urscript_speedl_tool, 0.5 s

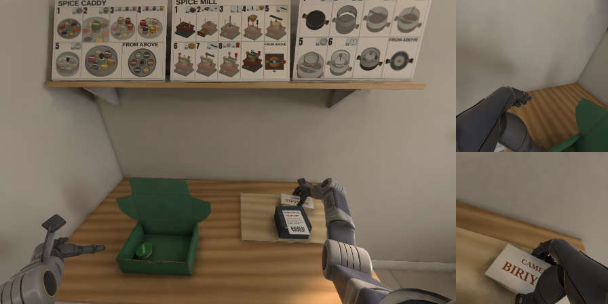R 339 638 651, -34 94 7, 19 0 98, 63, tips 17 5 124, 21 84 125, 4 83 125, -13 82 121, -27 90 109. L -405 459 302, 11 70 71, 99 0 -15, 96, tips 15 12 123, 21 -106 124, 4 -106 125, -13 -107 122, -28 -104 102. Base. Camera 673, 0 48 88, 100 0 0

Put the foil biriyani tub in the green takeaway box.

speedl(in_tool([0.003, -0.003, -0.001, 0.00, 0.00, 0.00]), a=5) # right
rq_move(127) # right
set_thumb([0.000, 0.000, 0.000]) # right
set_index([0.000, 0.000, 0.000]) # right
set_middle([0.001, 0.002, 0.000]) # right
set_ring([0.000, 0.000, 0.000]) # right
set_little([0.001, 0.003, 0.000]) # right
speedl(in_tool([0.000, 0.000, 0.000, 0.00, 0.00, 0.00]), a=5) # left
rq_move(0) # left
set_thumb([0.000, 0.000, 0.000]) # left
set_index([0.000, 0.000, 0.000]) # left
set_middle([0.000, 0.000, 0.000]) # left
set_ring([0.000, 0.000, 0.000]) # left
set_little([0.000, 0.000, 0.000]) # left
set_base([0.000, 0.000, 0.000])
